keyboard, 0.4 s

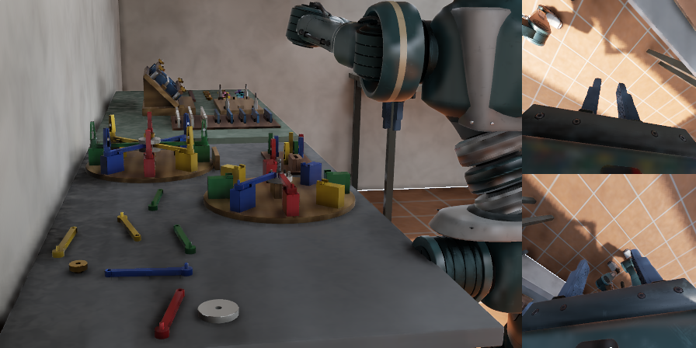R 620 249 1754, 0 100 1, 94 0 -35, 69. L 339 299 1717, 0 100 0, -55 0 83, 26. Base. Camera 427, 0 24 97, 100 0 0

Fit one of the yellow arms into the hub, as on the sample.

L> a48 s37 q16 j1
